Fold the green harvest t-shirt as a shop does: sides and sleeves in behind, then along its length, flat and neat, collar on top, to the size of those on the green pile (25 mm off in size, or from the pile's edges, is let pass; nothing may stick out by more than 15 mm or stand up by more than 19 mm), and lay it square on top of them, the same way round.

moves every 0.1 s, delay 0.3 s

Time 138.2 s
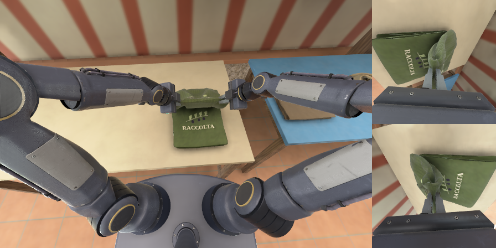C559 R542631359460581542505548413007e591539275 L494631357534581547494451587007e440532280

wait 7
R500503496 L499503496
R500507493 L499507493499501500500
R500509491 L499508491
R501509490499500500500 L500508490499500500500
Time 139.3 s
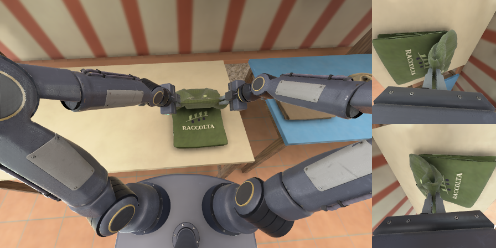C559 R542631359460581542505548413007e591539275 L495631356534581547495451587007e440532280

R501509489499500499500 L501509489
R501510488499501499500 L500511488
R500511487499501499500 L500511487499499501500
R501511487 L500511487
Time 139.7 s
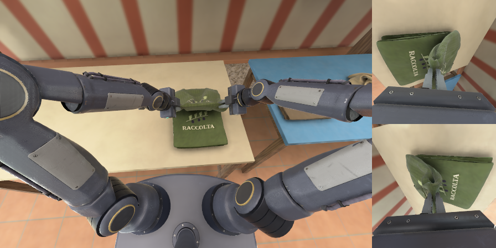C559 R542635356460581542505548412007e592540275 L495635353535582546495452588007e441532281

R501511487499501498500 L500512486499500502500
R501512486 L500512486499499502500
R501512486499501498500 L500512486499499502500
R501513486499501497500 L500512486498499502500
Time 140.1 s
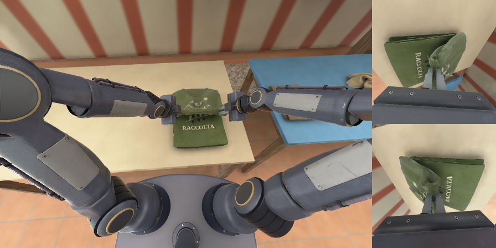C559 R543641350462583541505546412007e591539275 L495641348533583546495454588007e447531281

R500512486499501497500 L500512486498499503500
R501512486499502496500 L499512486499498504500
R502512487499503495500 L500512486499498505500
R501511488500503494500 L499512487498497505500
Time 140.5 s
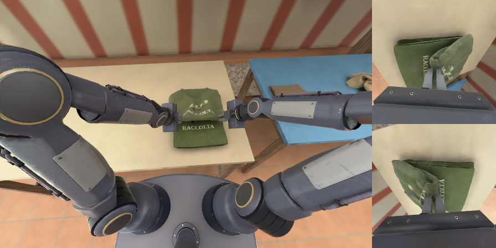C559 R543647345466585541506545411007e589538276 L495646342529585544494455589007e455531280

R500511488500503494500 L499511487498497506500
R500510489499503494500 L498510488499497506500
R501509489499503494500 L499509488499497506500
R501508490499502494500 L499508490499498506500
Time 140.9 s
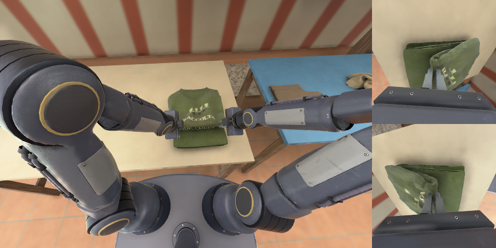C559 R543652339474587541506544410007e579535278 L495652336521588543494457590007e468532277

R501507492500502494500 L499507491499498505500
R501505493500502495500 L499506493499498504500
R501502496500502497500 L499503495499499503500
hold
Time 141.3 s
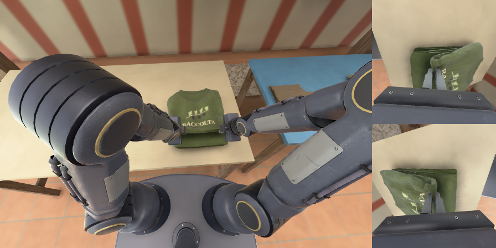C559 R544656336482589541506542410007e568533280 L495656333513589543494457590007e477533273

L500500499500500500500
hold
hold
hold
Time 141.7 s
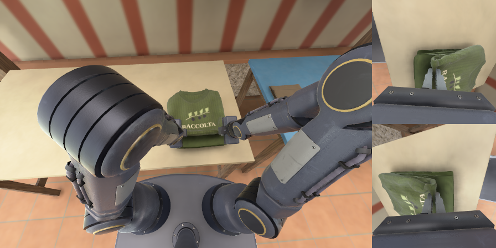C559 R544657334487590541506542410007e560532281 L494657331508590542495458591007e482535271

L499499499
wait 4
R499500498
R499502496500500499500 L500501497500499501500
R500503494500501498500 L499503495500499502500
R500505493500502498500 L499505493500499503500
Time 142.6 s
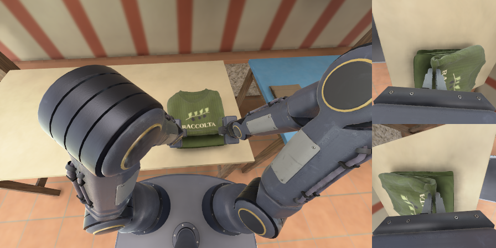C559 R544657334487590541506542410007e560532281 L494657331508590542494458591007e482534271

R500506492500502497500 L499507493500499503500
R500508492500502496500 L498508493499499503500
R500509492500502497500 L498508493499498503500
R500508493500502497500 L499508493500498503500
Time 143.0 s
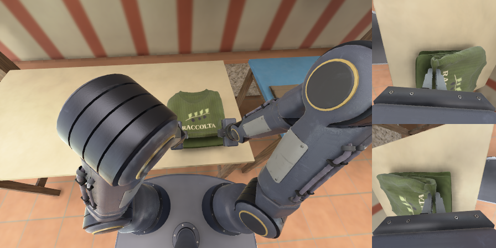C559 R544659332490590542506542410007e555532282 L494659329504590543494458590007e486536270

R501508494500501497500 L499508493500499503500
R500507495500501498500 L499507494
R500506496 L499506496500500501500
hold
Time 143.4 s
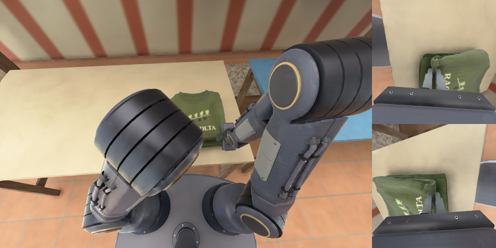C559 R544664329496591542506542410007e542534287 L494663326499591542494458590007e495540267

hold
hold
L499500499
hold
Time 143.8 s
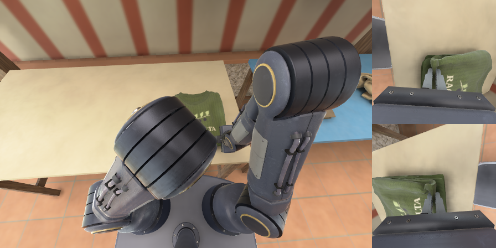C559 R545665328497591542506542410007e540536289 L494665325498591542494457590007e497541267

R499500499500500499515 L500500499500500500514
hold
R499499498500501499531 L500500498499500501530
R500499497 L500500497
R500498496499500500531 L500498496499500500540
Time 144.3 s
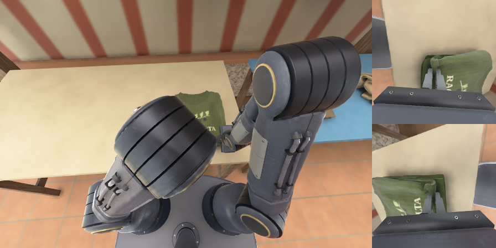C559 R544665328497591542506542410007e539536288 L494665325498591542494457590007e497541267

R500497496 L500497496499500500529
R500496496499500500500 L500496496499500500500
R500496496498500500500 L500496496498500500500
R500496496498500500500 L500496495498500500500
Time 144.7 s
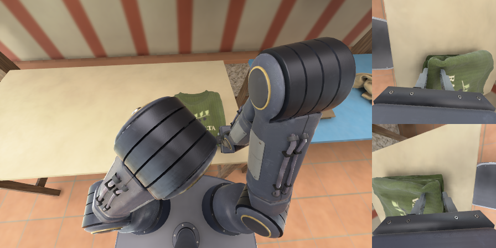C559 R544665327498591541506541409052e539535287 L494665325497591541495459591044e496541267

R499494496497500500500 L500494496497500500500
R500492495496500499500 L499492496496500500500
R501488496495500499500 L498489496495500499500
R502485497494500500500 L498485496494500499500
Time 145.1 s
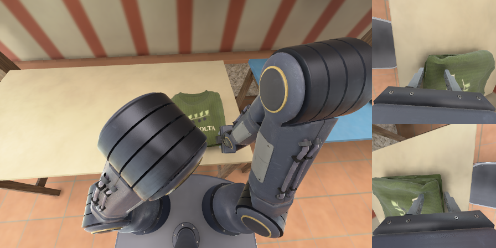C559 R545664326498592539506539408052e542533283 L494663323497592538495461592051e492538267

R503480499493500500500 L497480499493500500500e467487502
R505476502492500499500 L494476501492499500500e463488502
R506477504492500499500 L492477503492499499500e465490503
R507481506494500500500 L491481505494500499500
